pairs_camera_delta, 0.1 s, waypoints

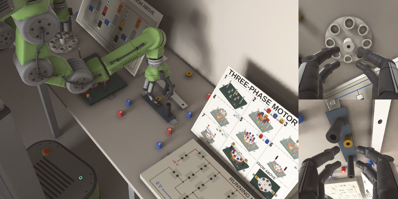R 43 -13 1548, 11 83 55, 90 -32 29, 32, tips 19 -24 147, 18 24 147, -18 24 146, -18 -24 146. L -389 -310 1806, -1 65 76, -4 -76 65, 34, tips 19 25 146, 18 -25 146, -18 -26 146, -18 25 147. Base. Camera 2005, 0 -66 -75

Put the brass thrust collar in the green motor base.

R: position x=+0 y=+1 z=+2 grip=+1 thumb thumb_x=+0 thumb_y=+0 thumb_z=+0 index index_x=+0 index_y=-1 index_z=+0 middle middle_x=+0 middle_y=-1 middle_z=+0 ring ring_x=+0 ring_y=+1 ring_z=+0 | L: position x=-1 y=+0 z=+0 thumb thumb_x=+0 thumb_y=+0 thumb_z=+0 index index_x=+0 index_y=+1 index_z=+0 middle middle_x=+0 middle_y=+1 middle_z=+0 ring ring_x=+0 ring_y=-1 ring_z=+0 | base forward=-1 left=+0 turn_left=+0.0
